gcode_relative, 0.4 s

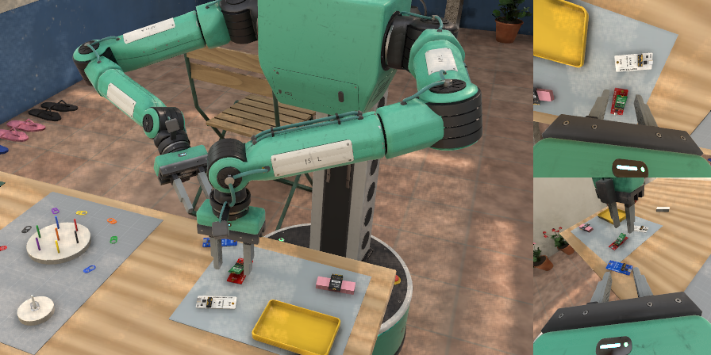R 563 -52 63, 43 74 -51, 86 -50 0, 40. L 674 101 45, 1 0 -100, 23 -97 0, 47. Camera 1332 555 720, -74 -43 -52, -50 86 0

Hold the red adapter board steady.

T2 G91 G1 X1.2 Y0.8 Z-8.9
